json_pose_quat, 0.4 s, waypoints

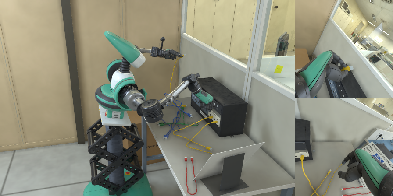R 489 -348 1048, 13 16 -98, 76 -65 -1, 14, tips 15 26 124, 15 68 126, 6 44 74, -10 40 66, -21 39 59. L 513 182 1229, 90 -31 -31, -31 -95 5, 0, tips 15 -37 124, 16 -60 125, 7 -45 63, -10 -43 56, -22 -42 50. Base. Camera -203 -1685 1776, 22 89 -41, 97 -24 0
{"right": {"position": [0.489, -0.348, 1.048], "rotation": [0.047, -0.903, -0.418, -0.092], "gripper": 0.014, "thumb": [0.015, 0.026, 0.124], "index": [0.015, 0.068, 0.126], "middle": [0.006, 0.044, 0.074], "ring": [-0.010, 0.040, 0.066], "little": [-0.021, 0.039, 0.059]}, "left": {"position": [0.513, 0.182, 1.229], "rotation": [0.114, 0.801, -0.112, 0.577], "gripper": 0.000, "thumb": [0.015, -0.037, 0.124], "index": [0.016, -0.060, 0.125], "middle": [0.007, -0.045, 0.063], "ring": [-0.010, -0.043, 0.056], "little": [-0.022, -0.042, 0.050]}, "base": [0.000, 0.000, 0.000]}

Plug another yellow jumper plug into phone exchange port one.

{"right": {"position": [0.488, -0.348, 1.048], "gripper": 0.015, "thumb": [0.015, 0.026, 0.125], "index": [0.015, 0.067, 0.126], "middle": [0.006, 0.043, 0.074], "little": [-0.021, 0.039, 0.060]}, "left": {"position": [0.457, 0.186, 1.342], "rotation": [0.173, 0.738, -0.144, 0.637], "thumb": [0.017, -0.058, 0.114], "index": [0.019, -0.038, 0.115], "middle": [0.006, -0.045, 0.063], "ring": [-0.010, -0.044, 0.056]}}
